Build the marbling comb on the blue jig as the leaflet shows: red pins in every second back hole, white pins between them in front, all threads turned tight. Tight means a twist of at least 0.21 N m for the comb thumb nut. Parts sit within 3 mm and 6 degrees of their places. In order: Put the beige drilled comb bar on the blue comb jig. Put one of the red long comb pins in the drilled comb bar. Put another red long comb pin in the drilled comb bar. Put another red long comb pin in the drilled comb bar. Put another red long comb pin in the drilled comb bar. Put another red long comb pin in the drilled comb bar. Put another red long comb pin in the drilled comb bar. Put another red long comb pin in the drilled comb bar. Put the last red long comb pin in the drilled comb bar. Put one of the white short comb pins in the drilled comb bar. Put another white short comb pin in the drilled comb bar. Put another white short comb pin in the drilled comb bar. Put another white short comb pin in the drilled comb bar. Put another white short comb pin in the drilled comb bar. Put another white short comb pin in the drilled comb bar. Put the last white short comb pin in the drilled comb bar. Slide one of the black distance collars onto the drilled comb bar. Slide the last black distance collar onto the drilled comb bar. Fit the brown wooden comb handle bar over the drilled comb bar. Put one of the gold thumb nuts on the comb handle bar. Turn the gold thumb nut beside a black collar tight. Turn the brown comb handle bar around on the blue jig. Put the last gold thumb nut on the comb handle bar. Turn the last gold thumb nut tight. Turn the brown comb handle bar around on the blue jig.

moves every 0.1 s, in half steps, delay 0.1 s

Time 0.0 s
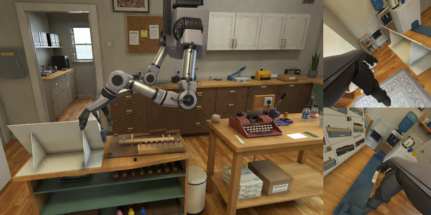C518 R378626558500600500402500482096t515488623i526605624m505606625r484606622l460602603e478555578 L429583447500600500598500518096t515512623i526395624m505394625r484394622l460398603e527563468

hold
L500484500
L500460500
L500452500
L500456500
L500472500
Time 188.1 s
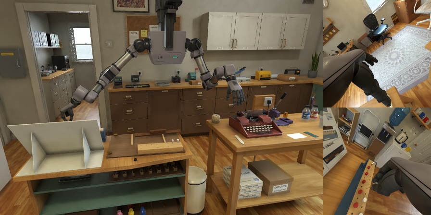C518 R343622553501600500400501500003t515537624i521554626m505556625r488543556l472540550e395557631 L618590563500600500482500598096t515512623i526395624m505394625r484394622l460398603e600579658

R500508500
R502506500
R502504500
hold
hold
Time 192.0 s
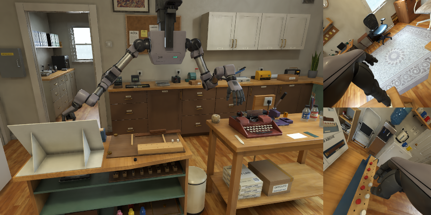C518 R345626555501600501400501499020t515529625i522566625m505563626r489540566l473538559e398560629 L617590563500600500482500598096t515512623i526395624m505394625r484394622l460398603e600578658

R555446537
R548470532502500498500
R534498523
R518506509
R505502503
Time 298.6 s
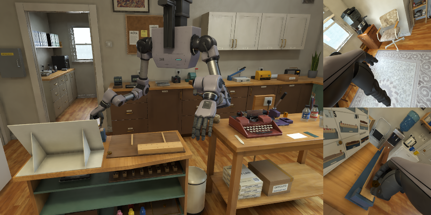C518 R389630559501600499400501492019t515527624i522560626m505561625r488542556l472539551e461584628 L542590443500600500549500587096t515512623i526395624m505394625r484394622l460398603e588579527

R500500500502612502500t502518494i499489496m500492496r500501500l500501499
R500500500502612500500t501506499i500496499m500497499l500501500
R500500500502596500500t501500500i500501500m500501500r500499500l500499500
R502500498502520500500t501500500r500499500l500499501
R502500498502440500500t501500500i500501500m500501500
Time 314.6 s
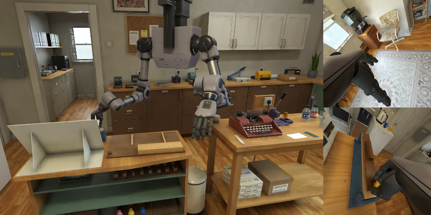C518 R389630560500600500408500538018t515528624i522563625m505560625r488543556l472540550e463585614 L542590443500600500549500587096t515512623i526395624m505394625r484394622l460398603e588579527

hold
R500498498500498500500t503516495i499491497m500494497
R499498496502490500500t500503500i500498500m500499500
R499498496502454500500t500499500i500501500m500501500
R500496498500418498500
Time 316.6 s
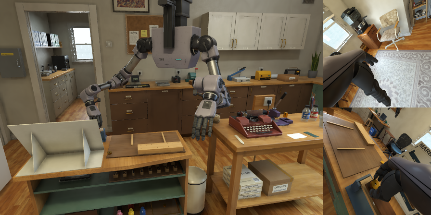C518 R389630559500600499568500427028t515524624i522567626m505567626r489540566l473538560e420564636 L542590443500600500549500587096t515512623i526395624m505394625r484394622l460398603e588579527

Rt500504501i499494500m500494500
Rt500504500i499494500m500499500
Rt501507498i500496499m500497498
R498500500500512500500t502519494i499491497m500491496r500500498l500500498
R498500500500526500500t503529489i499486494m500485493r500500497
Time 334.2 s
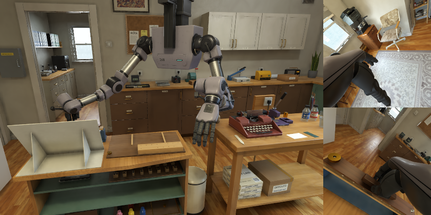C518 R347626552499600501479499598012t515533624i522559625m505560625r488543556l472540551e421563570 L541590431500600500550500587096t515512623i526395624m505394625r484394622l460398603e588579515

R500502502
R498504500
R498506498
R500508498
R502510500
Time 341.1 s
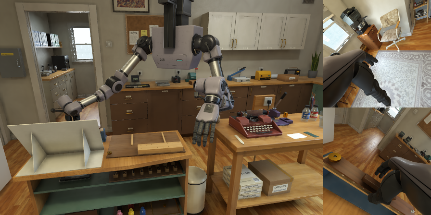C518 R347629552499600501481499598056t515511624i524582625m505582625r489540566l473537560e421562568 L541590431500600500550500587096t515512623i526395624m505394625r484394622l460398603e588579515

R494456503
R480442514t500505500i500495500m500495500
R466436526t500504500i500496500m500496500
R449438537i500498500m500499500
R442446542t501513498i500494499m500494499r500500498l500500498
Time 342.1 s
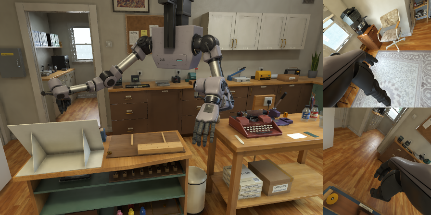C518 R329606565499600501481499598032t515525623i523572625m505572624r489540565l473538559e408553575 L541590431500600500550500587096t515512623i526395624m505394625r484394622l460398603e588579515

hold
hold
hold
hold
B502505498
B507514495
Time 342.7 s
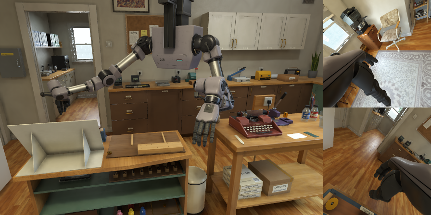C518 R327608567499600501481499598039t515520625i523574626m505574625r489540566l473538559e408552574 L541590431500600500550500587096t515512623i526395624m505394625r484394622l460398603e588579515

B513525491
B518535488
R502500498 B522543485
B525550483
B528554481
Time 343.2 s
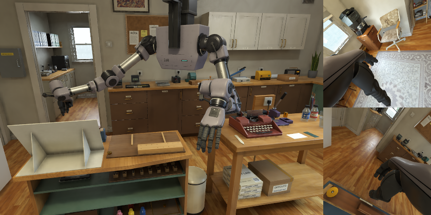C518 R336608560499600501484499599039t515520625i523574626m505574625r489540566l473538559e416552565 L544590417500600500553500585096t515512623i526395624m505394625r484394622l460398603e594579499

B530559479
B531561478
B531559479
B529556480
B528553481
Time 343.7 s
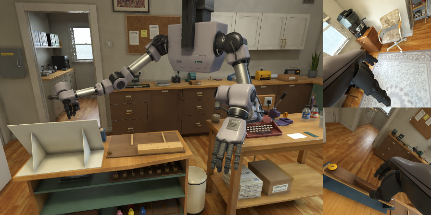C518 R353608545499600501492499600039t515520625i523574626m505574625r489540566l473538559e434552544 L550590386500600500559500581096t515512623i526395624m505394625r484394622l460398603e606579465

B524546484
B521540486
B516532489
B511522492
B506512496
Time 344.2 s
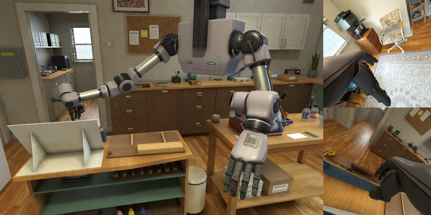C518 R366608532499600501498499600039t515520625i523574626m505574625r489540566l473538559e446552527 L553590362500600500564500577096t515512623i526395624m505394625r484394622l460398603e614579437

hold
hold
hold
hold
hold
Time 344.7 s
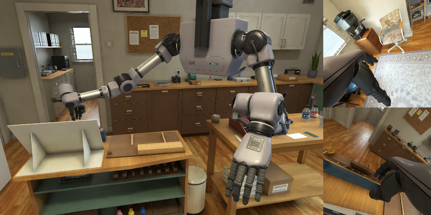C518 R367608531499600501498499600039t515520625i523574626m505574625r489540566l473538559e447552525 L553590360500600500564500577096t515512623i526395624m505394625r484394622l460398603e615579434

hold
R519512505500490500500
R542528511500480500500
R566542517500472500500
R576548518500466498500
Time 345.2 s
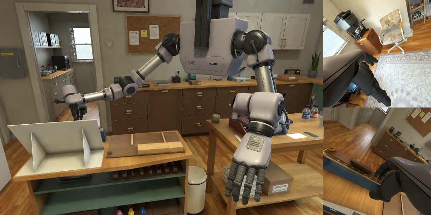C518 R371611532499600501491499600039t515520625i523574626m505574625r489540566l473538559e452559531 L553590359500600500564500577096t515512623i526395624m505394625r484394622l460398603e615579434

R580550519500462498500
R583552520498462498500
R583550520498462498500
R580550519498462498500
R585554512500464498500
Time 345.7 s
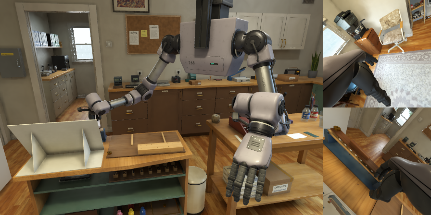C518 R392624537499600501459499591039t515520625i523574626m505574625r489540566l473538559e473572557 L553590360500600500564500577096t515512623i526395624m505394625r484394622l460398603e615578434

R590554503500470498500
R593550484498482498500
R592544466498496500500
R582536446500510500500
R577530428500522500500
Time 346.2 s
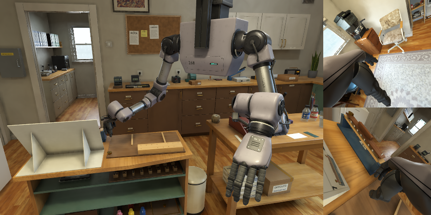C518 R418638534500600500441500581039t515520625i523574626m505574625r489540566l473538559e499581562 L553590360500600500564500577096t515512623i526395624m505394625r484394622l460398603e615579434

R568522420500532500500
R557518419500536500500
R538518423500534498500
R515518435500528498500
R485514460500518500500
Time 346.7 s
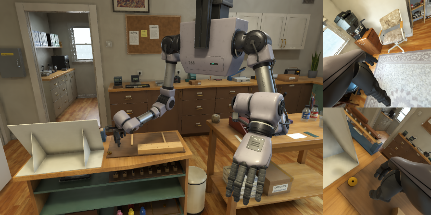C518 R433643515500600500465500593039t515520625i523574626m505574625r489540566l473538559e506585541 L553590359500600500564500577096t515512623i526395624m505394625r484394622l460398603e614579434

R464512480
R454508494
R455506496
R461506496
R463504498
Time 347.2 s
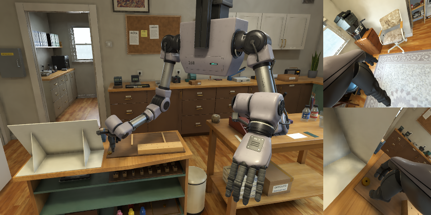C518 R425646508500600500472500596039t515520625i523574626m505574625r489540566l473538559e497584531 L553590360500600500564500577096t515512623i526395624m505394625r484394622l460398603e615579434

R477502498
hold
hold
hold
R498514500
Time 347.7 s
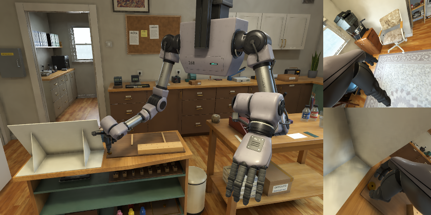C518 R420647508500600500472500596039t515520625i523574626m505574625r489540566l473538559e493583530 L553590359500600500564500577096t515512623i526395624m505394625r484394622l460398603e615579434

R498530500t500503500i500497500m500498500
R500532500t500506500i499494500m500495500
R500524500m500495500
R500514500t500505500i499494500m500495500
Rt500504500i499494500m500495500
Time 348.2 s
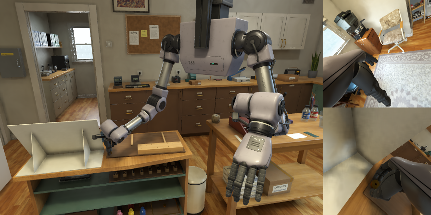C518 R420653508500600500472500596030t515525625i522569626m505570625r489540566l473538559e492582528 L553590359500600500564500577096t515512623i526395624m505394625r484394622l460398603e615579434

R500502500t500504500i499494500m500495500
Rt500505500i499493500m500495500
Rt500506500i499493500m500499500
Rt501502499i499492499
Rt501507498i500495498m500497499
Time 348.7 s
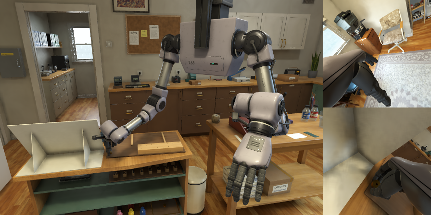C518 R419653508499600500472500596022t514527625i522562627m505565626r489540566l473538559e492582528 L553590360500600500564500577096t515512623i526395624m505394625r484394622l460398603e615579434

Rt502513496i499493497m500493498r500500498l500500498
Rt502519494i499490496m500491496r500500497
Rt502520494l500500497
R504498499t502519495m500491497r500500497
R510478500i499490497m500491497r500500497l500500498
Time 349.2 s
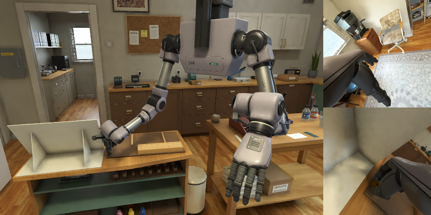C518 R419653508499600500472500596018t515529624i522561626m505564625r489540563l473538557e492582528 L553590360500600500564500577096t515512623i526395624m505394625r484394622l460398603e615579434

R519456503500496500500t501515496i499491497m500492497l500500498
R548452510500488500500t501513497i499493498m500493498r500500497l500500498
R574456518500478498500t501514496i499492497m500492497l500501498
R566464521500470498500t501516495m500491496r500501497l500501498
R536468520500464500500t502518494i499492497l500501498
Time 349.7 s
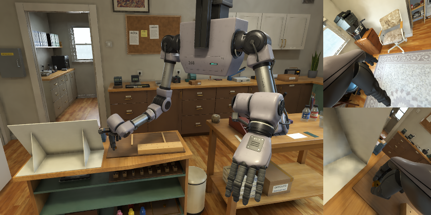C518 R429644510500600500464500593018t514529625i522559625m505564626r489540559l473538554e502585536 L553590359500600500564500577096t515512623i526395624m505394625r484394622l460398603e615579434

R509474519500462500500r500501498l500501498
R499478518500462500500r500501499
R495478519500462500500m500490496r500501499l500501499
R495478517500462500500t501515496i500494498m500491497r500501499l500501499
R495478517500462502500t501512497i500495499m500493497r500501499
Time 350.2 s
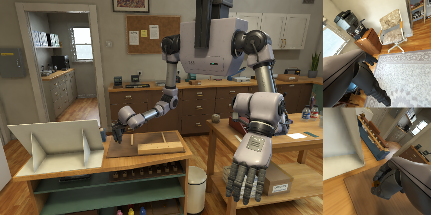C518 R433637515500600500434501575017t514529624i522559625m505564625r488542556l472539551e512585549 L553590359500600500564500577096t515512623i526395624m505394625r484394622l460398603e615578434

R495478517500462500500
R497478517500462500500
R495478517500462500500
R497478517500462500500
R495478517500462500500
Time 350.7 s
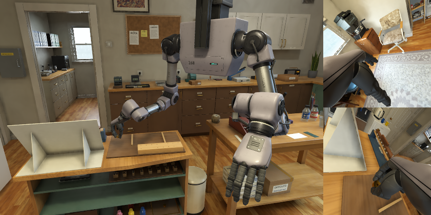C518 R432631519500600500412500548018t514529624i522560626m505564625r488543555l472540551e514582564 L553590359500600500564500577096t515512623i526395624m505394625r484394622l460398603e615578434

R495478517500462500500
R495478517498462500500
R495478517498464500500t501514496m500492497
R495480517500466500500t501515496i500494498
R496484513500472500500
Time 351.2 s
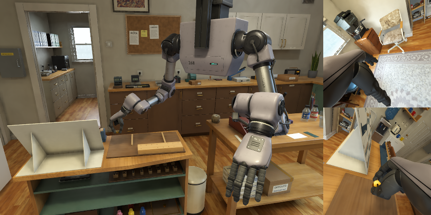C518 R431625524500600500401500515018t514529624i522560626m505564625r488543555l472540551e509573583 L553590359500600500564500577096t515512623i526395624m505394625r484394622l460398603e615578434

R497490509500482500500m500491497
R498494502
R500498500m500491496
hold
hold
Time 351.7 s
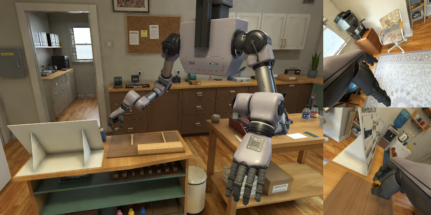C518 R430623526500600500400500500018t514529624i522559625m505564626r488543555l472540551e504566592 L553590359500600500564500577096t515512623i526395624m505394625r484394622l460398603e615579434

B500499499
B503495491
B507488475
B513479458
B516472444
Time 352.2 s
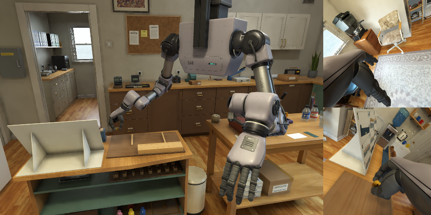C518 R429623530500600500400500503018t514529624i522559625m505564625r488543555l472540551e504566594 L546590360500600500567500575096t515512623i526395624m505394625r484394622l460398603e610579433

B519467436
B519466432
B518468437
B516472445
B512479458
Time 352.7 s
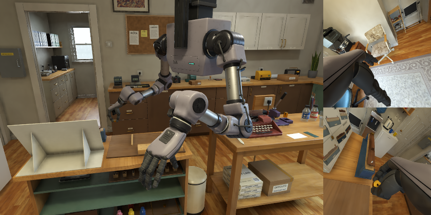C518 R417623566500600500403500526018t514529624i522559625m505564625r488543555l472540551e506566610 L493590373500600500582500557096t515512623i526395624m505394625r484394622l460398603e572579429

B507487473
hold
hold
hold
hold
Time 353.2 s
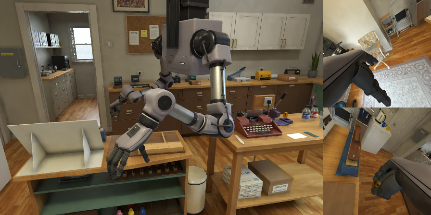C518 R416623579500600500406500534018t514529624i522559625m505564625r488543555l472540551e508566616 L475590381500600500587500550096t515512623i526395624m505394625r484394622l460398603e558579430

hold
hold
R500482498500496500500
R499466496500490500500
R501474492500478500500
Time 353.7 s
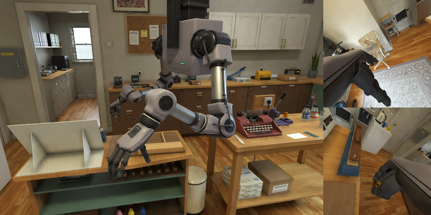C518 R416621579500600500406500533018t514529624i522559625m505564625r488543555l472540551e508565617 L475590381500600500586500550096t515512623i526395624m505394625r484394622l460398603e558579430

R502494486500470500500
R500502490500478500500
R499500496
hold
hold
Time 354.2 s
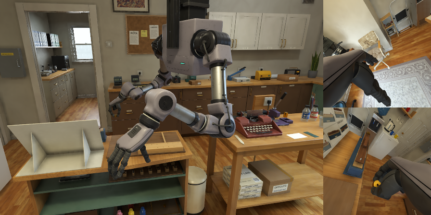C518 R416618577500600501401500517018t514529624i522559625m505564625r488543555l472540551e506560623 L475590381500600500586500550096t515512623i526395624m505394625r484394622l460398603e558579430

hold
hold
R499502494500484500500
R500504486500470500500
R501504484500464500500t502516495m500490496
R501506482500462500500t502517495i500494498
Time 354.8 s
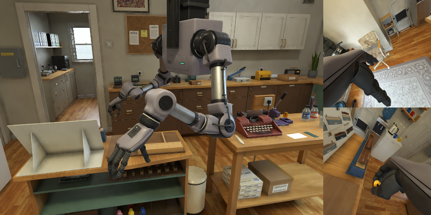C518 R416619575500600501400500506018t514529624i522559625m505564625r488543555l472540551e505558624 L475590381500600500586500550096t515512623i526395624m505394625r484394622l460398603e558579430

R499506482498460500500t502518495i500493498
R499504484498462500500
R499504484500464500500
R501504484500464500500
R499504482500462498500
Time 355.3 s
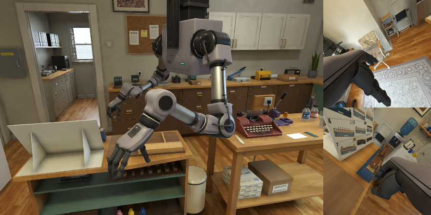C518 R416620571499600501404500471017t514529624i522559626m505564625r488543555l472540551e501553629 L475590381500600500586500550096t515512623i526395624m505394625r484394622l460398603e558579430

R497504484500462498500
R495502485498462500500
R495502485498462500500
R494502487500462500500
R492502487500462500500
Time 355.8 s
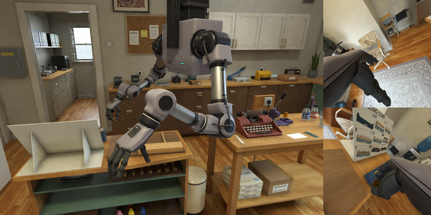C518 R416621566500600500420500440017t514529624i522559626m505564625r488543555l472540551e494548632 L475590381500600500586500550096t515512623i526395624m505394625r484394622l460398603e558579430

R492502489500464500500
R490500488500462500500
R490500488500462498500
R488500490500462498500
R485500492500462500500
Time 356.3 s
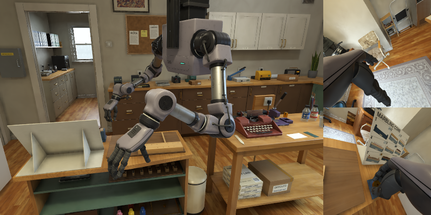C518 R413622563500600500446500416017t514529624i522559626m505564625r488543555l472540551e485546632 L475590381500600500586500550096t515512623i526395624m505394625r484394622l460398603e558579430

R485498492500462500500
R483498493500462500500
R481498495500462500500
R481498495500462498500
R481496495500462498500
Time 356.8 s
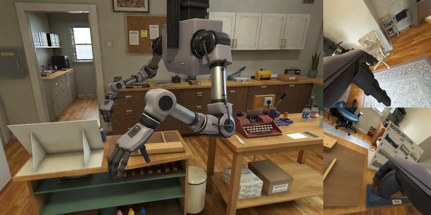C518 R409622561499600500478500402017t514529624i522559626m505564625r488543555l472540551e476548628 L475590381500600500586500550096t515512623i526395624m505394625r484394622l460398603e558579430

R479496493500462500500
R477496496500462500500
R475496498500462500500
R473496498500462500500
R473496498500462500500
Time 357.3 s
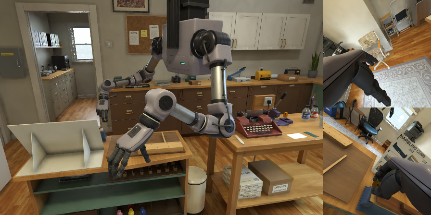C518 R403621560500600500514500401017t514529624i522559626m505564625r488543555l472540551e468556618 L475590381500600500586500550096t515512623i526395624m505394625r484394622l460398603e558579430

R473496498500464500500
R474496500502464500500
R474496500502462500500
R473494498502462500500
R473496498502462500500
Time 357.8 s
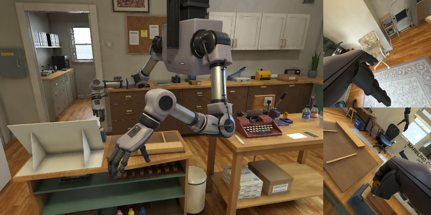C518 R396620560500600499547499412017t514529624i522559626m505564625r488543555l472540551e458562603 L475590381500600500586500550096t515512623i526395624m505394625r484394622l460398603e558579430

R473498498502464500500
R475502498502464500500
R480520499502472502500
R488538500502482500500
R496536501
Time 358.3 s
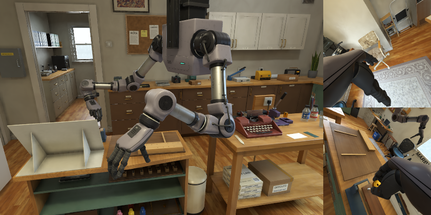C518 R390621560500600499572499431017t514529624i522559626m505564625r488543555l472540551e448564586 L475590381500600500586500550096t515512623i526395624m505394625r484394622l460398603e558579430

R498520500m500489495
R500510502
R500506502500500502500
R500504500
R500504500
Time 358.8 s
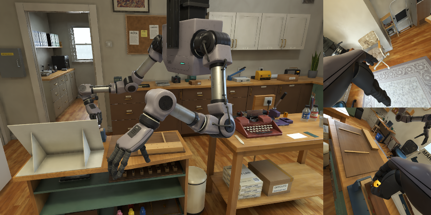C518 R389626560500600500575500433017t514529624i522559626m505563625r488543555l472540551e446564581 L475590381500600500586500550096t515512623i526395624m505394625r484394622l460398603e558579430

hold
hold
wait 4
R504500501
R507502503
hold
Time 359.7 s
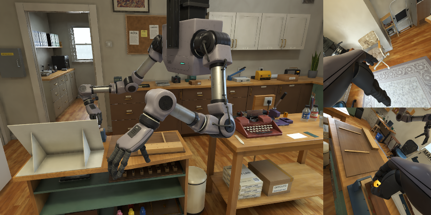C518 R390627560500600500575500433017t514529624i522559626m505563625r488543555l472540551e447564581 L475590381500600500586500550096t515512623i526395624m505394625r484394622l460398603e558579430

R500502502
hold
R500502500
R500506500
R500508500
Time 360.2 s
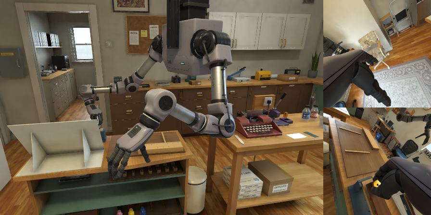C518 R390628560500600500575500433017t514529624i522559626m505563625r488543555l472540551e447565582 L475590381500600500586500550096t515512623i526395624m505394625r484394622l460398603e558579430

hold
hold
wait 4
R502500498
hold
R500500500
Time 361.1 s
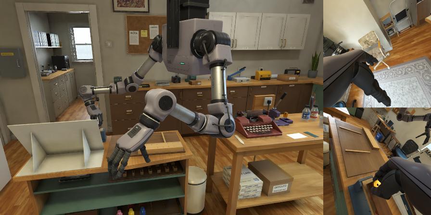C518 R390629560500600500575500433017t514529624i522559626m505563625r488543555l472540551e447565581 L475590381500600500586500550096t515512623i526395624m505394625r484394622l460398603e558579430

hold
R500500500t501521493i500492497m500488494
R500502500t502525491i499490496m500486493
R500504500500502500500t502526491
R500504500500516500500
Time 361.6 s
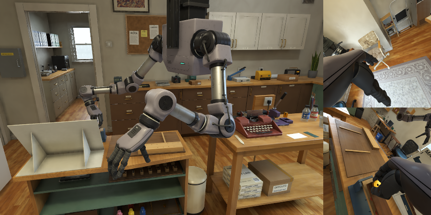C518 R390629560500600500575500433017t514529624i521559625m505563625r488543555l472540551e447565581 L475590381500600500586500550096t515512623i526395624m505394625r484394622l460398603e558579430

R500502498500532500500
R500500498500552500500
R499500496500570500500
R501500496500578500500
R501500496500580500500
